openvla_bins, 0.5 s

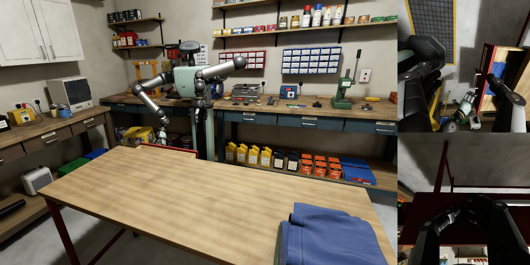R -331 132 1648, -21 94 -26, 94 13 -31, 13, tips 0 -16 145, 23 15 147, 0 15 146, -23 13 146. L 10 -96 1519, 1 95 30, -42 27 -86, 90, tips 0 55 145, 23 -53 147, 0 -53 147, -23 -53 147. Base. Camera 1463, -5 -93 -37

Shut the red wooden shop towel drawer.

115 142 101 119 127 131 27 128 128 128 128 128 128 128 128 128 128 129 128 128 128 128 128 128 128 182 128 128 128 128 128 128 128 128 128 128 128 128 128 128 128
